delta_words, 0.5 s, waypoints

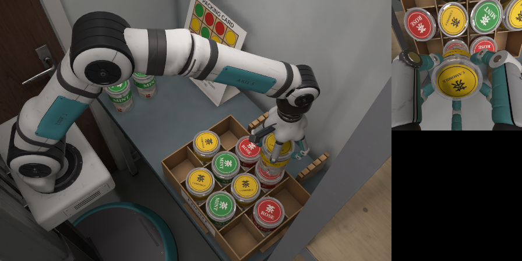R 205 862 480, 0 100 0, 38 0 92, 82, tips 0 -49 146, 47 -15 146, 29 40 146, -29 40 146, -46 -15 146. Base. Camera 1155, -2 85 52, 100 2 0

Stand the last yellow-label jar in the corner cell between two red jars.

R right 57 down 1 near 79 cw 4 close 15t500511497i484505496m491486496r509487497l515505496 B500500500
